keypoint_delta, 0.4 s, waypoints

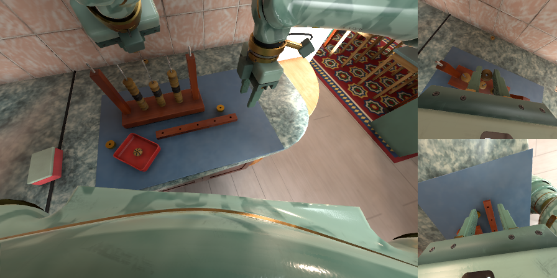R 111 304 285, -1 100 -1, 25 -1 -97, 46. L -175 189 337, -32 73 60, 88 0 48, 25. Base. Camera 427, 0 90 44, 100 0 0

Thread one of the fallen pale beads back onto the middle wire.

R500500500 L519505490488501493501501495 B500500500
